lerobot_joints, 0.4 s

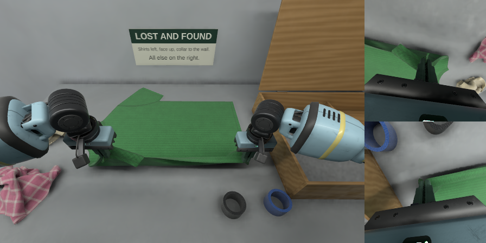R joints 82 45 -81 102 72 -85 56, 461 -228 86, 1 0 -100, 0 100 0, 3. L joints 79 53 -69 119 69 -94 62, 430 242 161, 13 1 -99, 0 100 1, 3. Torso joints 484. Base. Head 0 46. Camera 138 0 607, 70 0 -72, 0 -100 0
{"right_j1.pos": 81.9, "right_j2.pos": 45.2, "right_j3.pos": -81.2, "right_j4.pos": 102.2, "right_j5.pos": 72.1, "right_j6.pos": -85.2, "right_j7.pos": 56.2, "right_grip.pos": 3, "left_j1.pos": 79.4, "left_j2.pos": 52.6, "left_j3.pos": -69.2, "left_j4.pos": 119.2, "left_j5.pos": 69.3, "left_j6.pos": -94.0, "left_j7.pos": 62.3, "left_grip.pos": 3, "t1.pos": 483.7, "forward.pos": 0.0, "left.pos": 0.0, "turn_left.pos": 0.0, "pan.pos": 0.0, "tilt.pos": 45.9}

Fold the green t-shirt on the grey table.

{"right_j1.pos": 83.1, "right_j2.pos": 42.1, "right_j3.pos": -80.3, "right_j4.pos": 95.3, "right_j5.pos": 73.0, "right_j6.pos": -85.6, "right_j7.pos": 52.2, "right_grip.pos": 1, "left_j1.pos": 81.6, "left_j2.pos": 47.2, "left_j3.pos": -68.4, "left_j4.pos": 107.2, "left_j5.pos": 65.6, "left_j6.pos": -91.5, "left_j7.pos": 55.3, "left_grip.pos": 1, "t1.pos": 483.7, "forward.pos": 0.0, "left.pos": 0.0, "turn_left.pos": 0.0, "pan.pos": 0.0, "tilt.pos": 45.8}
